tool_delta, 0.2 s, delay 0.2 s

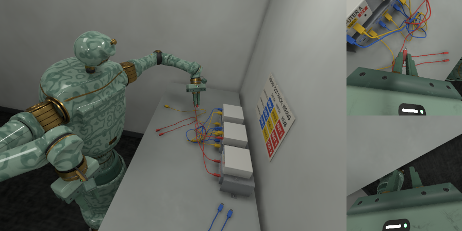R -203 541 287, 15 98 -8, -46 0 -89, 30. L 193 640 981, 13 86 -49, -96 -1 -28, 10. Base. Camera 793, 4 60 80, 100 -7 0

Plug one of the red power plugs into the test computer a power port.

R500500500 L541467532538502436490 B500500500
